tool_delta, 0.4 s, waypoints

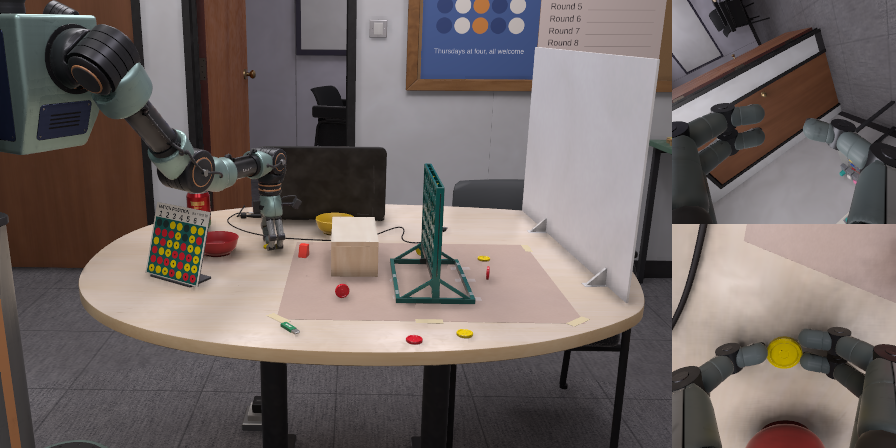R -170 570 1734, 0 100 0, 36 0 -93, 26, tips 0 -22 129, 12 20 130, -12 21 131. L -724 83 2085, -2 42 91, -46 80 -38, 32, tips 0 25 130, 12 -24 131, -12 -24 131. Base. Camera 570, 0 28 96, 100 0 0

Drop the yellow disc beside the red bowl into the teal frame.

R502500487499501500483t500503499i500498500m500497499 L500500500t500501499i500501500m500500500 B500500500
